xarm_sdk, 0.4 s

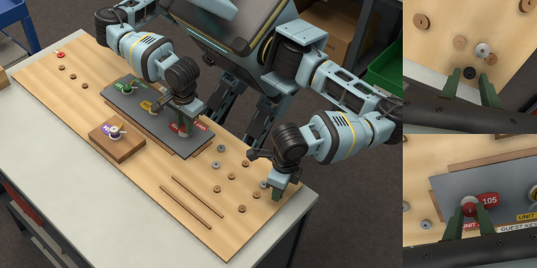R 406 131 59, 0 0 -100, 5 -100 0, 25. L 378 461 35, -1 0 -100, -96 -27 1, 34. Base. Camera 1026 804 1097, -46 -45 -76, -70 72 0
right.set_servo_cartesian([406.4, 130.7, 59.2, 179.8, 0.2, 2.8])
right.set_gripper_position(193)
left.set_servo_cartesian([377.8, 461.4, 34.6, 179.6, 0.0, -74.6])
left.set_gripper_position(263)
base.move(0.0, 0.0, 0.0)

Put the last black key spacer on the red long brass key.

right.set_servo_cartesian([407.0, 129.9, 49.8, 179.8, 0.2, 2.8])
right.set_gripper_position(117)
left.set_servo_cartesian([377.9, 461.2, 25.3, 179.6, 0.0, -74.5])
